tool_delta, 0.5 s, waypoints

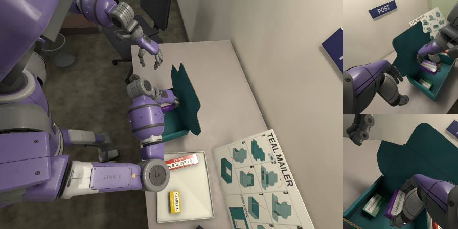R 27 693 370, 0 100 0, 95 0 33, 75, tips 16 2 125, 21 92 126, 4 93 125, -13 93 121. L -47 604 524, -2 98 -17, -100 0 10, 40, tips 16 -19 124, 21 -74 125, 4 -74 125, -13 -75 122. Base. Camera 810, 8 91 41, 100 -9 0

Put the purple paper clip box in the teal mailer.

R500500581500500500485t499519500i500491500m500494500r500496500 L500500500500500500499t500500500i500499500m500499500r500500500
